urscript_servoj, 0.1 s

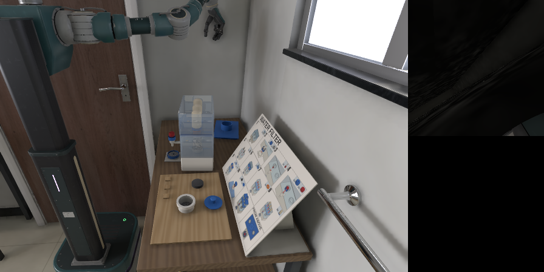R joints 89 76 -56 57 63 -99 35, 460 -649 499, -7 32 -94, 49 -81 -32, 44, tips 15 16 124, 21 74 125, 6 77 125, -10 40 66, -22 39 59. Torso joints 826. Base. Camera -877 -573 628, 87 -3 -49, -3 -100 0
servoj([1.5584, 1.3344, -0.9758, 0.9923, 1.1078, -1.7256, 0.6074])
rq_move(137)
set_thumb([0.015, 0.016, 0.124])
set_index([0.021, 0.074, 0.125])
set_middle([0.006, 0.077, 0.125])
set_ring([-0.010, 0.040, 0.066])
set_little([-0.022, 0.039, 0.059])
set_torso([0.826])
set_base([0.000, 0.000, 0.0000])

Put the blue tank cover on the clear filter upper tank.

servoj([1.4382, 1.2771, -0.9528, 0.8997, 1.2870, -1.6360, 0.5292])
rq_move(133)
set_thumb([0.014, 0.016, 0.124])
set_index([0.025, 0.078, 0.125])
set_middle([0.006, 0.078, 0.125])
set_little([-0.021, 0.040, 0.059])
set_base([-0.001, 0.000, -0.0065])
